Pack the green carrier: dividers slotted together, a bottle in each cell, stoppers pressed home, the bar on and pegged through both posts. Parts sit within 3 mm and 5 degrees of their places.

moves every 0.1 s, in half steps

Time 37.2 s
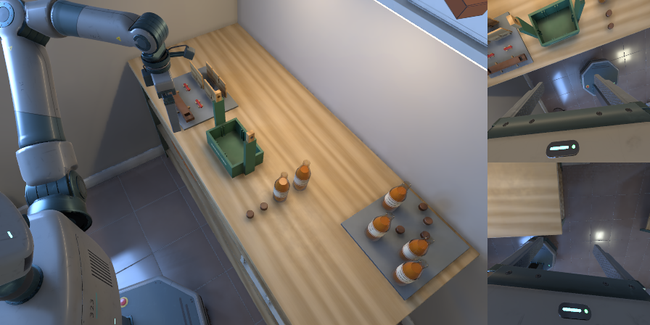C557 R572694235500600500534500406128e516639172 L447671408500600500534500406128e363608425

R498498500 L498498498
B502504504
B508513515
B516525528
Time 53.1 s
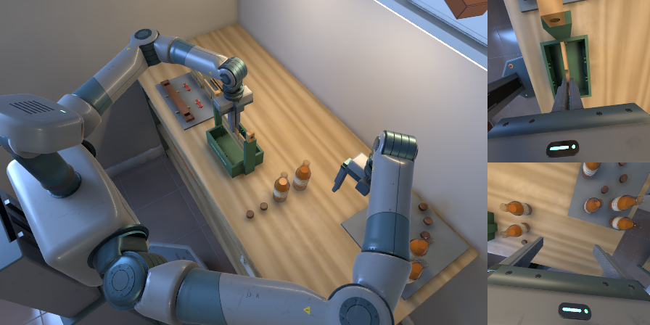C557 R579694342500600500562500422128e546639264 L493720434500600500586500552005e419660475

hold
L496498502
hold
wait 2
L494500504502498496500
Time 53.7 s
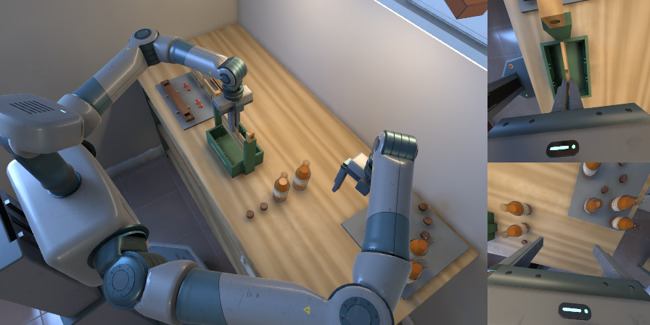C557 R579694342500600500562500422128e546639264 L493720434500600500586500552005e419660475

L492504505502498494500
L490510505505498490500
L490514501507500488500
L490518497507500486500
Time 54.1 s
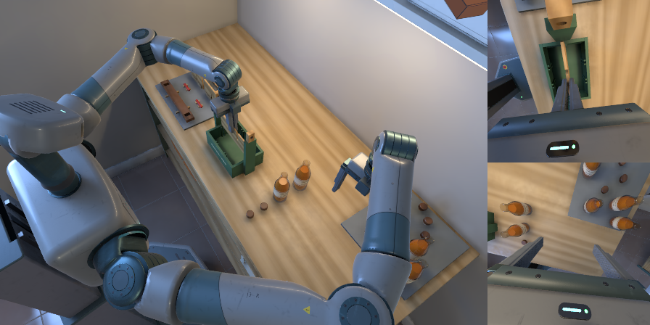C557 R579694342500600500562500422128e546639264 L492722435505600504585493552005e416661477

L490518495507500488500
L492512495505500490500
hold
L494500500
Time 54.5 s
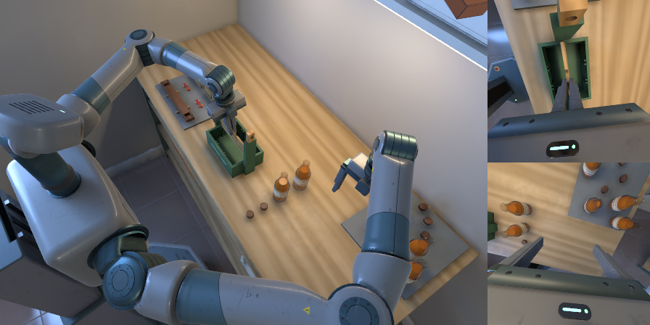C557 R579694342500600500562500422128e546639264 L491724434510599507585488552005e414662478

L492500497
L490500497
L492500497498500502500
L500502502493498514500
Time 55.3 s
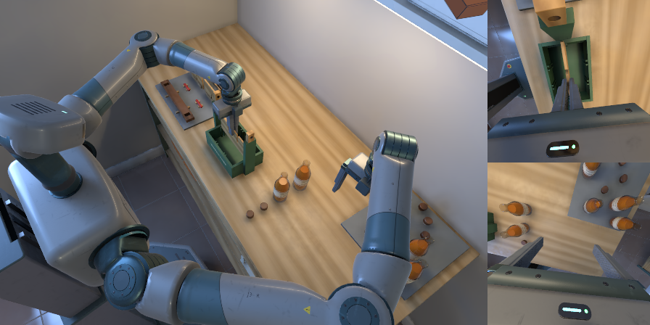C557 R579694342500600500562500422128e546640264 L492725435500600501585500553005e417663476

hold
hold
hold
L498514500
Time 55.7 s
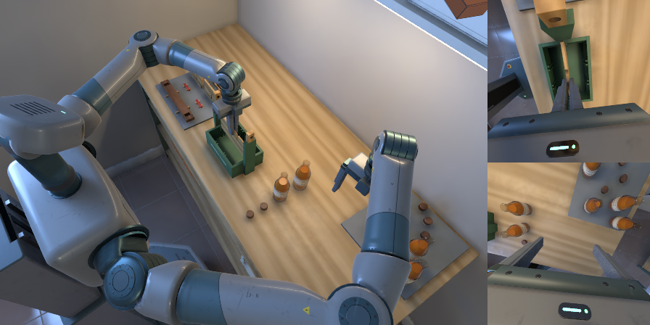C557 R579694342500600500562500422128e546640264 L492725435500600501585499552005e417662476

L498530500
L498542500
L500544502
L500544502
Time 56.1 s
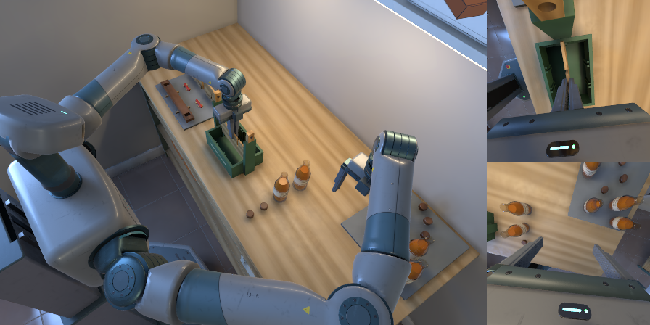C557 R579694342500600500562500422128e546640264 L492732435500600500585500552005e417666476

L500542502
L498536502
L498528500
L498518500
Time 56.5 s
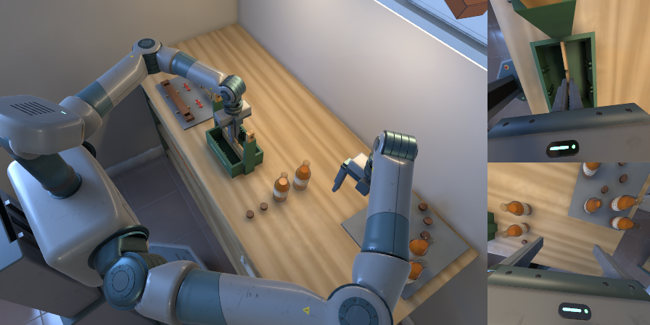C557 R579694342500600500562500422128e546640264 L492738435500600500585500552005e417670476

hold
hold
hold
L498500502500500500519
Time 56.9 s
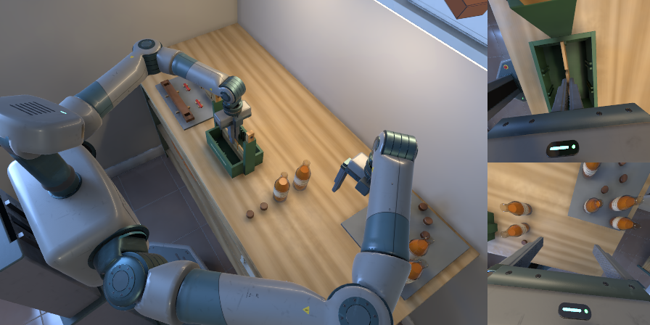C557 R579694342500600500562500422128e546640264 L492739435500600500585500552006e417670476

hold
hold
L498498500
L498484498
L498462498
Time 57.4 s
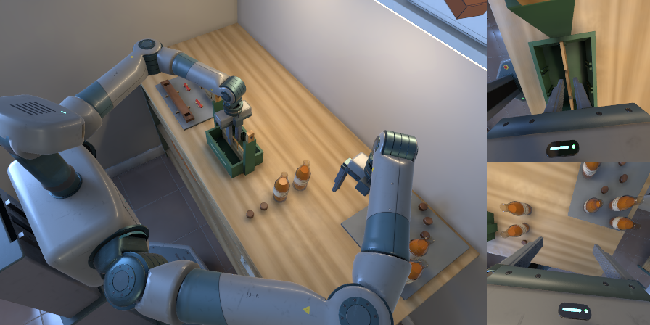C557 R579694342500600500562500422128e546640264 L492739435500600500585500552024e417670476

L498440502
L499430510
L504432532
L511438565
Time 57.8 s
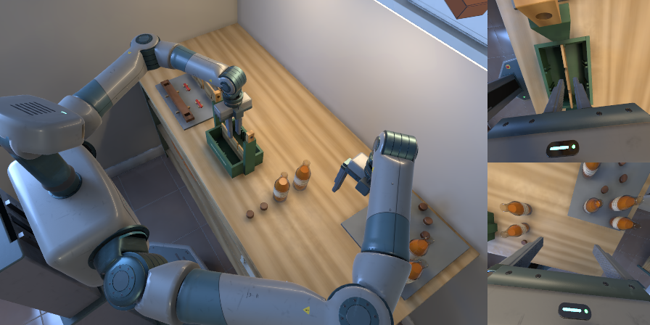C557 R579694342500600500562500422128e546640264 L493728437500600500585500552024e417665476

L515448597
L515458621
L506468633500500500504
L494474636e471482512
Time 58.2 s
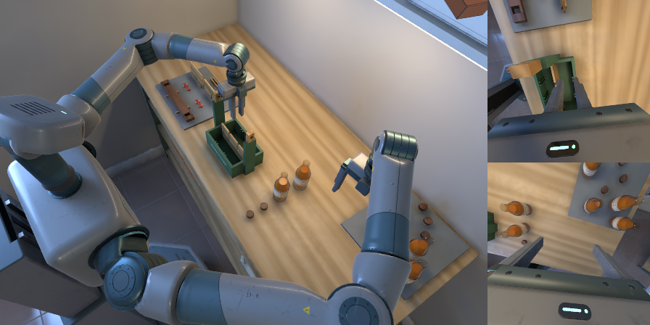C557 R579694342500600500562500422128e546640264 L495721453500600500585501552025e413661478

L474478634
L454482631
L434488625
L421490618
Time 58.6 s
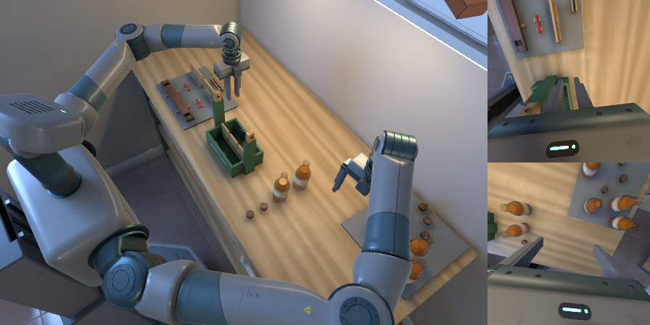C557 R579694342500600500562500422128e546639264 L489718478500600499585501552028e404659481

L413496614
L408502607
L413516596
L426528579
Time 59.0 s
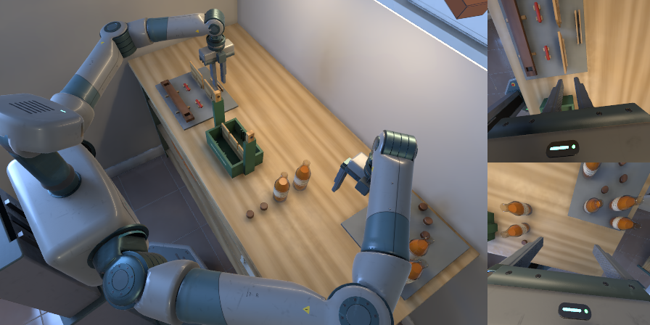C557 R579694342500600500562500422128e546639264 L476718495500600500585500552028e390660485

L448540554
L470546530
L487542511
L494526502
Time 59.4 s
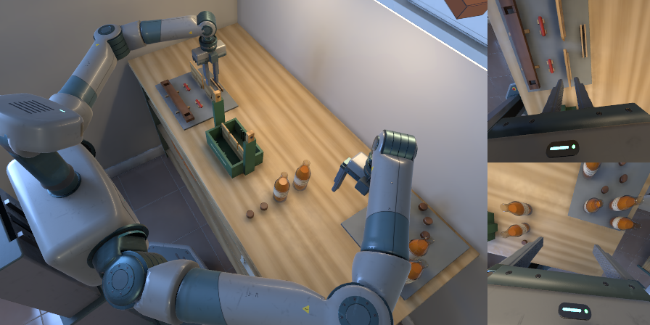C557 R579694342500600500562500422128e546639264 L468726504500600500585500552028e385664486

hold
hold
hold
hold
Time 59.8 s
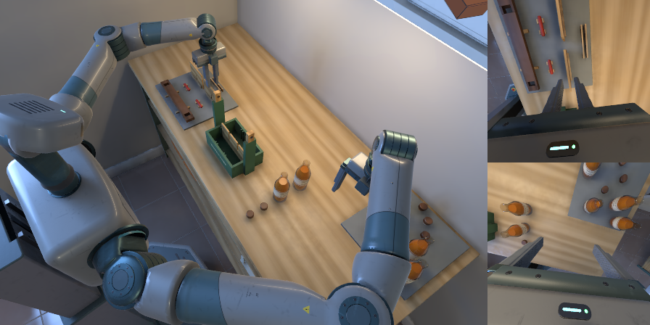C557 R579694342500600500562500422128e546639264 L468727504500600500585500552028e384664486

hold
hold
L500498498
L500498496
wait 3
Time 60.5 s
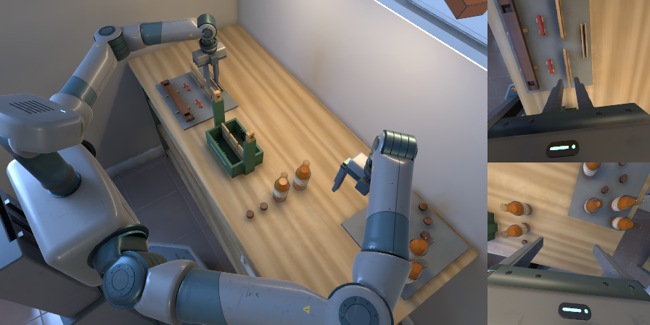C557 R579694342500600500562500422128e546639264 L468727504500600500585500552028e384664486

L498514498
L498530498
L498544498
L498548500
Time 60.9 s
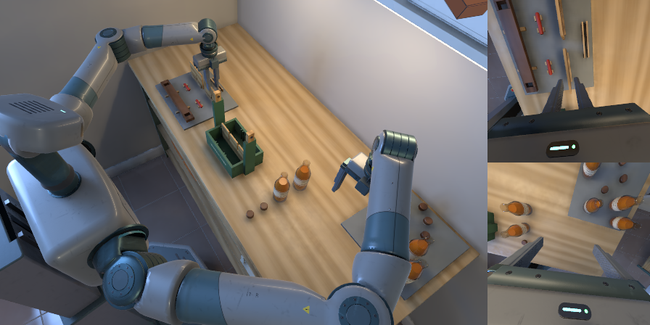C557 R579694342500600500562500422128e546639264 L468732504500600500585500552028e385666486

L498546500500502498500
L498540498
L498526498
hold
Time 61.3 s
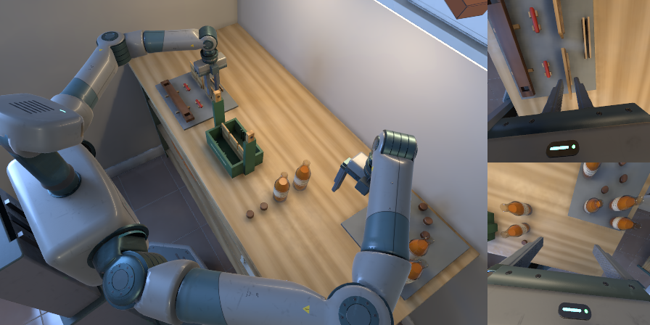C557 R579694342500600500562500422128e546639264 L468739504500600500586500552028e384670486

hold
hold
L498498500500500500472
hold
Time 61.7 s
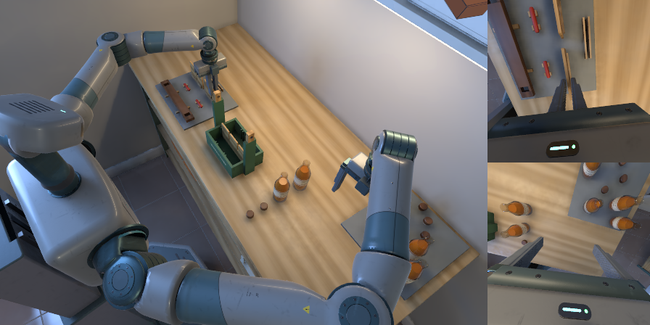C557 R579694342500600500562500422128e546639264 L468739504500600500586500552005e384670486

hold
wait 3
L498474500
L498452500
L500438496500506500500
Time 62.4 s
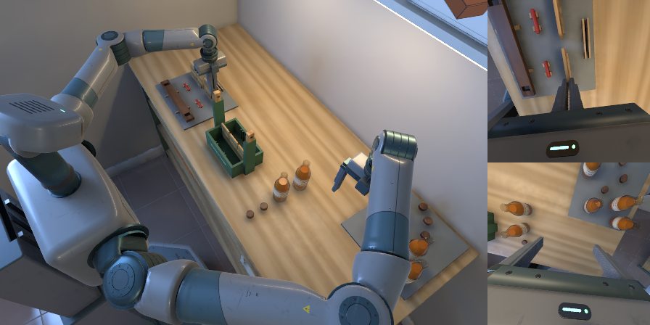C557 R579694342500600500562500422128e546639264 L468736504500600500586500552005e384669486

L505440490500514500500e514470499
Re502500506 L513444481500524500500e520470498
L524446470500534500500
L535450457500542500500
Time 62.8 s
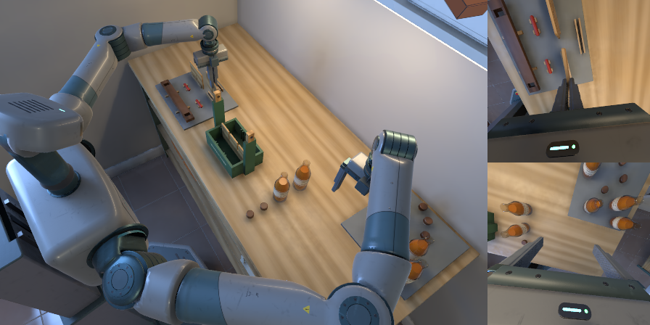C557 R579694342500600500562500422128e546639264 L470726502500600500591500541005e386664486

L544452443500546500500
L551456434500546500500
L554460426500546500500
L556462420500546500500
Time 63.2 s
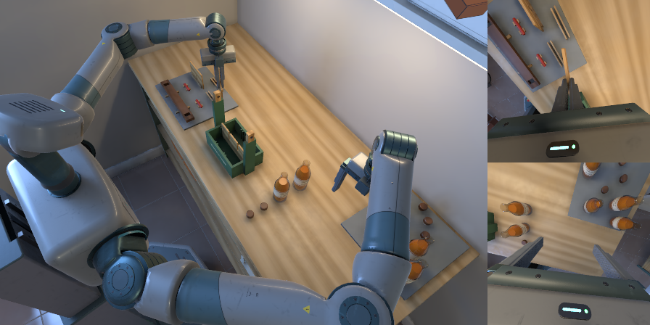C557 R579694342500600500562500422128e546639264 L479719491500600500599500515005e394660484

L556464416500546500500
L553466412500546500500
L547468407500546500500
L537470405500548500500
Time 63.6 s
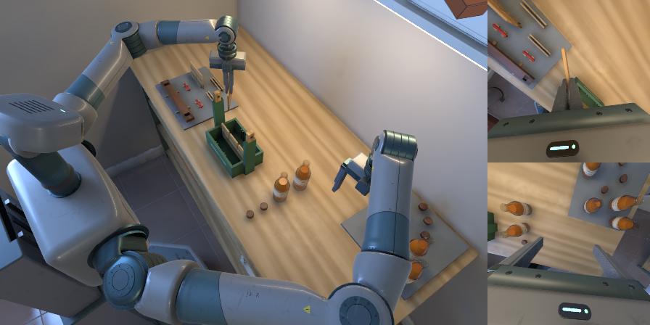C557 R579694342500600500562500422128e546639264 L488713477500600500599500487005e404658481

L530472400498548500500
L520474397498546500500
L512476395498546500500e537484483
L506478396498546500500
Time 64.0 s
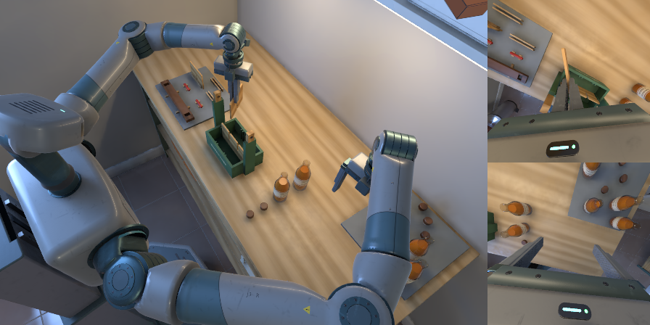C557 R579694342500600500562500422128e546639264 L493709459500600500592500460005e411655479

L502480398500546500500
L498484398498546500500
L495488401500546500500
L493494407498546500500
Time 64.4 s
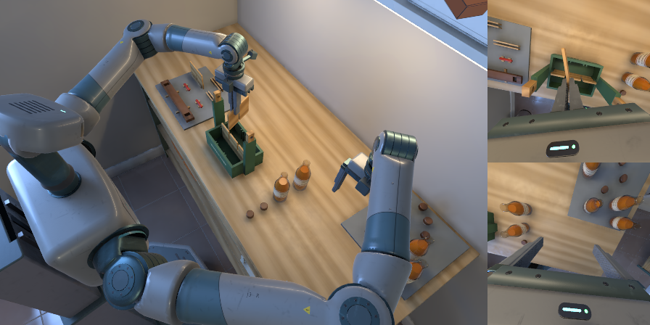C557 R579694342500600500562500422128e546639264 L494706442500600500577500437005e417653476

L490500415498546500500
L491508429498544500500
L492514443500538500500
L493526459500528500500
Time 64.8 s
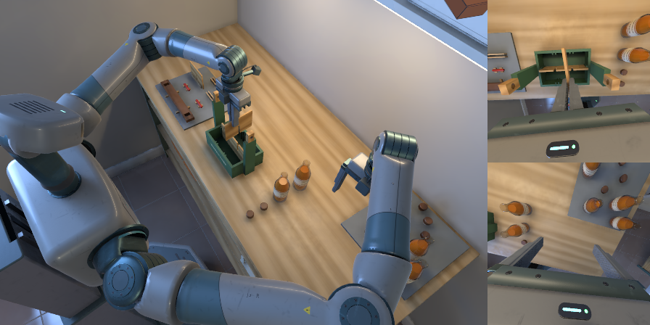C557 R579694342500600500562500422128e546639264 L493708429500600500558500419005e421654473

L494536471500516500500
L495542484498508500500
L496540494
L496528500
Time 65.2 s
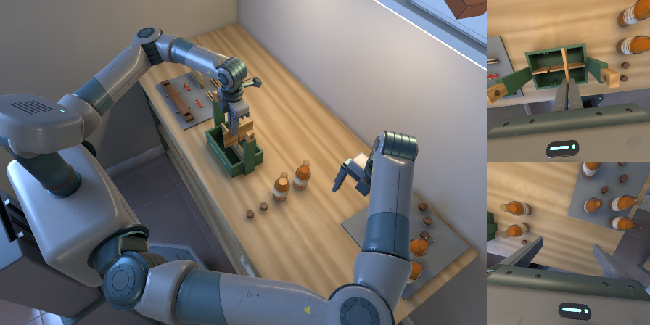C557 R579694342500600500562500422128e546639264 L493714425500600499552500415005e423658473

hold
hold
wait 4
L496498502
hold
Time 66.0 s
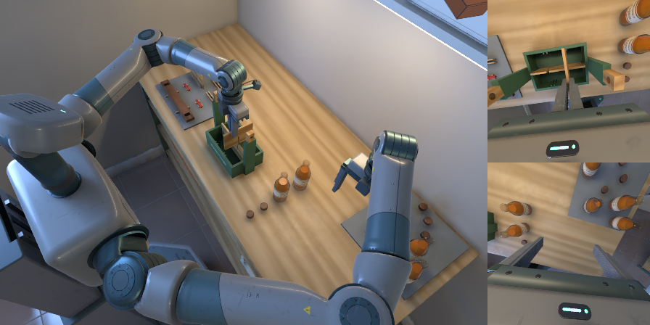C557 R579694342500600500562500422128e546639264 L492716425500600499552499415005e422659473

L496498502
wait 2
L496512500
L496524500498500498500
L494534502
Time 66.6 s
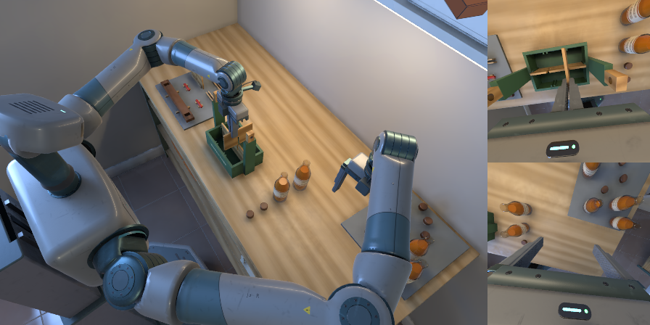C557 R579694342500600500562500422128e546639264 L492717425500600499552499415005e422660474

L494534502496498496500
L494530502494498496500
L496522502
L496512502
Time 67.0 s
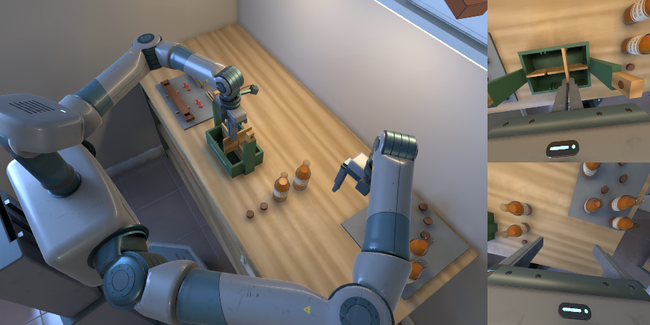C557 R579694342500600500562500422128e546639264 L492724426502600497553496415005e420665475

hold
L496502504
L494502504
L494502506
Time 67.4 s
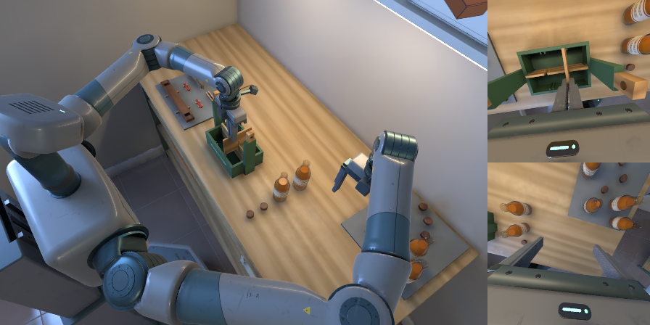C557 R579694342500600500562500422128e546639264 L492724426502600496553495415005e419665475

L493502508
L496504504506500502500
L498504500510500505500
L498504498
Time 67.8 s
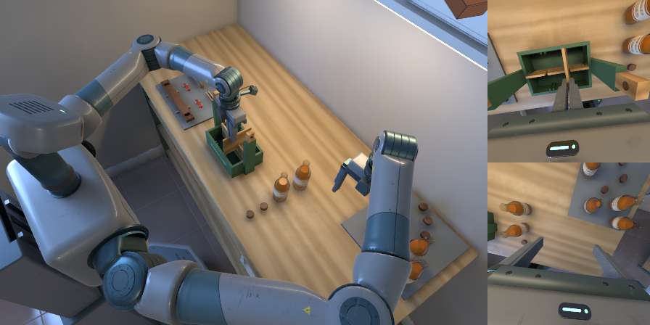C557 R579694342500600500562500422128e546639264 L492725426502600497553496415005e419665475

L498502500506500504500
hold
L496500502
hold
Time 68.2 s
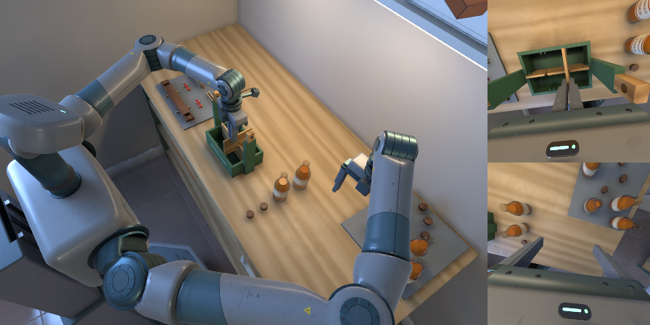C557 R579694342500600500562500422128e546639264 L492725426500600499553499415005e421665474

hold
L496514500
L496530500
L496542500
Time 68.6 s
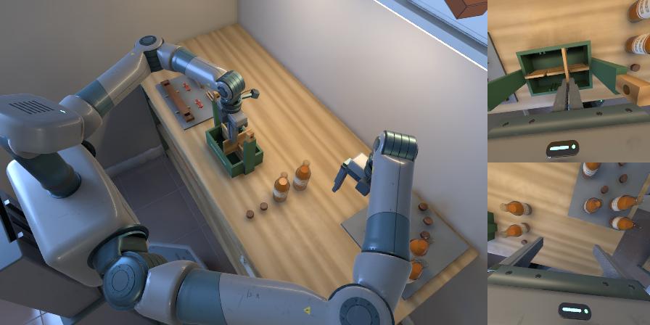C557 R579694342500600500562500422128e546639264 L492727426500600499553499415005e421666474

L498544500e502520498
L498544498
L498544498
L496538498
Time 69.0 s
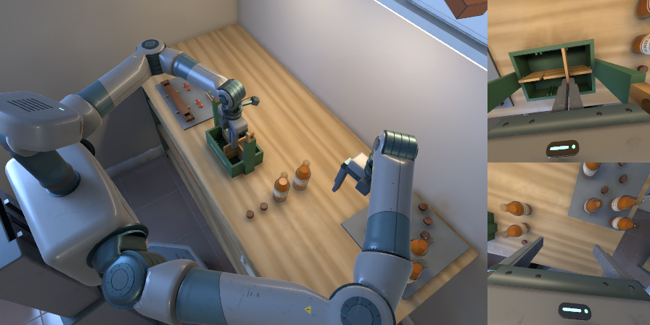C557 R579694342500600500562500422128e546638264 L492735426500600499553500415005e421670474

L498530500
L498516500
hold
hold
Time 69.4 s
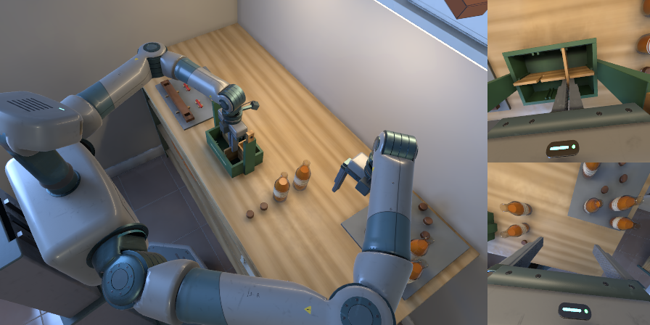C557 R579694342500600500562500422128e546639264 L492739426500600500553500415005e421672474

hold
hold
L498500500500500500519
hold
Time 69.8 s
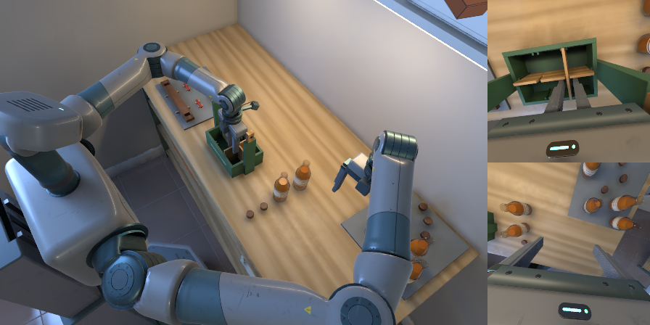C557 R579694342500600500562500422128e546639264 L492739426500600500553500415024e421672474

hold
L496498500
L496486500
L496462500
L498442502500498500500
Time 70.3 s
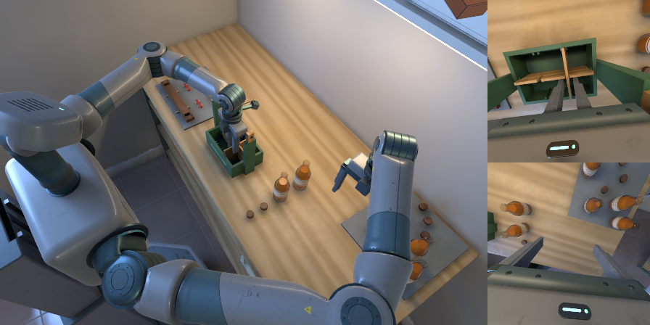C557 R579694342500600500562500422128e546639264 L492737425500600500553500415024e422671474

L498434506500494500500
L500436522500484500500
L505442542500474500500
L511450569500464500500
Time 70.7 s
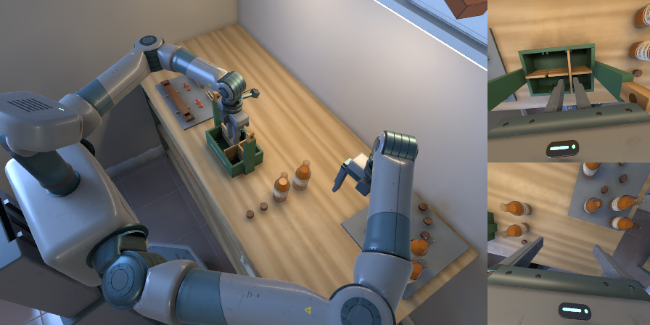C557 R579694342500600500562500422128e546638264 L492727429500600500559500419024e421665475

L515460591500456500500
L516468609500454500504
L513474621500452500500
L503478627500454500500
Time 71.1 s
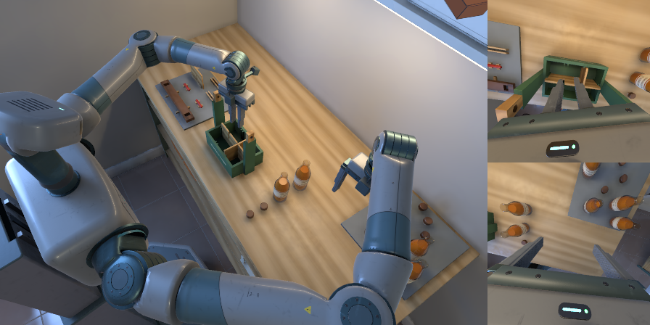C557 R579694342500600500562500422128e546638264 L495721446500600499578500437028e416662477

L490482632502452498500
L474486630502454498500
L458488629502454498500
L446488626502454500500
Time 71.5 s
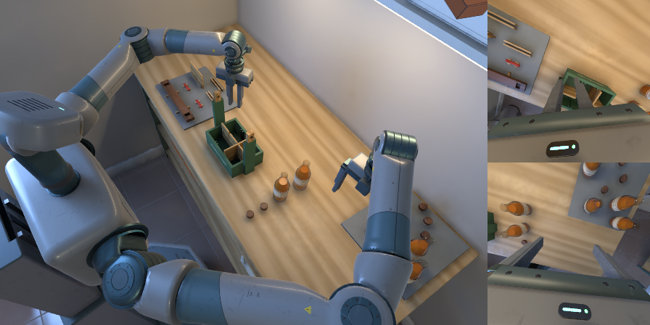C557 R579694342500600500562500422128e546639264 L493719468500600499592500461028e408661480

L437488622502456500500
L431490619502456500500
L425492617502458500500
L423492615500456500500e437494515
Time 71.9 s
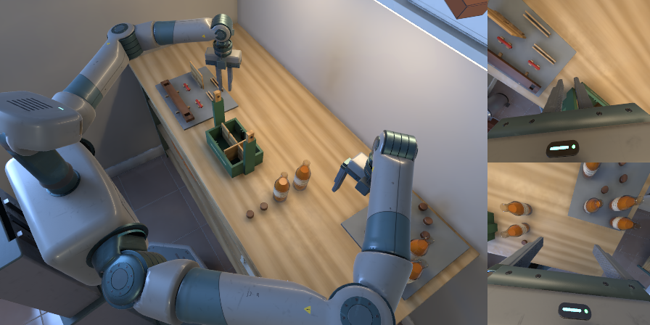C557 R579694342500600500562500422128e546639264 L482717489500600500599500487028e397660484

Re502502506 L421494614500456500500
L421494612500456500500e451494510
L419498612502458500500
L421496610502456500500
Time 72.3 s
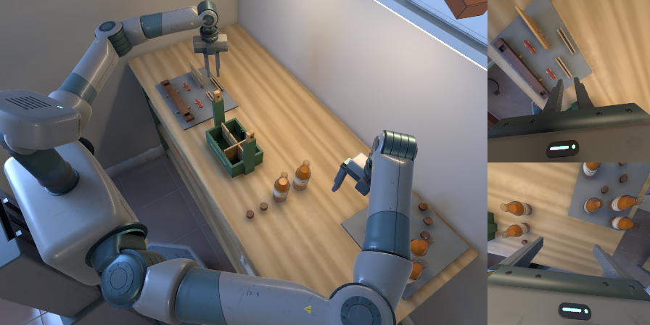C557 R579694342500600500562500422128e546638264 L470716506500600499600500510028e386660486

L419502610502454500500
L422506604502454500500
L429512597502454500500
L438520582502460500500
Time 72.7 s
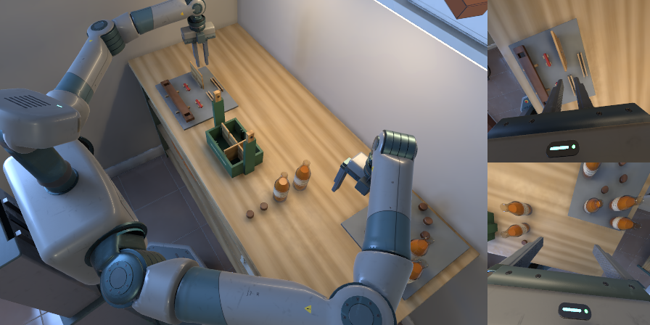C557 R579694342500600500562500422128e546638264 L457717525500600499593500536028e380660487

L451530565502470500500
L467538544502482500500
L480546523
L491540507
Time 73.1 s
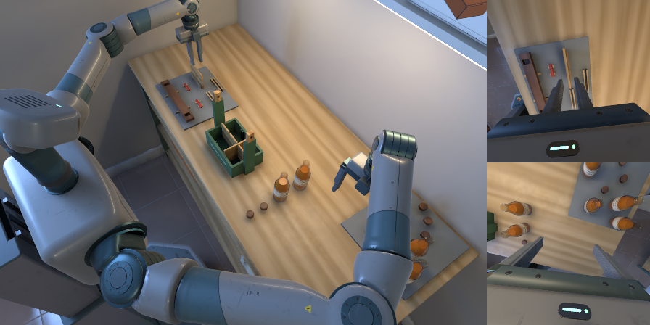C557 R579694342500600500562500422128e546638264 L449724536500600500586500551028e378663487

L496524502
hold
hold
hold
